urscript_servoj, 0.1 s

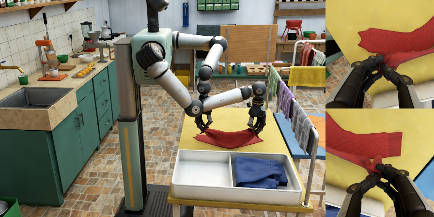R joints 33 -3 -20 75 24 -109 -35, 622 -115 102, 0 0 -100, 86 51 0, 0, tips 0 -8 145, 23 1 145, 0 9 148, -23 -3 145. L joints 90 -10 -111 101 -69 -5 -4, 338 -105 103, 0 0 -100, 92 -40 0, 0, tips 0 9 146, 23 1 145, 0 -8 148, -23 1 145. Torso joints 815. Base. Camera 395 -1718 869, -16 91 -37, 99 16 -4
servoj([0.5817, -0.0607, -0.3489, 1.3066, 0.4262, -1.9033, -0.6158]) # right
rq_move(255) # right
set_thumb([0.000, -0.008, 0.145]) # right
set_index([0.023, 0.001, 0.145]) # right
set_middle([0.000, 0.009, 0.148]) # right
set_ring([-0.023, -0.003, 0.145]) # right
servoj([1.5679, -0.1686, -1.9456, 1.7684, -1.1997, -0.0798, -0.0626]) # left
rq_move(255) # left
set_thumb([0.000, 0.009, 0.146]) # left
set_index([0.023, 0.001, 0.145]) # left
set_middle([0.000, -0.008, 0.148]) # left
set_ring([-0.023, 0.001, 0.145]) # left
set_torso([0.815])
set_base([0.000, 0.000, 0.0000])

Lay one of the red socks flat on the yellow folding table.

servoj([0.5783, -0.0777, -0.3554, 1.2781, 0.4280, -1.8733, -0.6068]) # right
set_thumb([0.000, 0.000, 0.141]) # right
set_middle([0.000, 0.001, 0.145]) # right
servoj([1.5514, -0.1461, -1.9682, 1.7824, -1.1836, -0.1054, -0.0732]) # left
set_thumb([0.000, -0.001, 0.141]) # left
set_index([0.023, 0.002, 0.145]) # left
set_middle([0.000, 0.000, 0.145]) # left
set_ring([-0.023, 0.002, 0.145]) # left
set_base([0.000, 0.000, -0.0001])
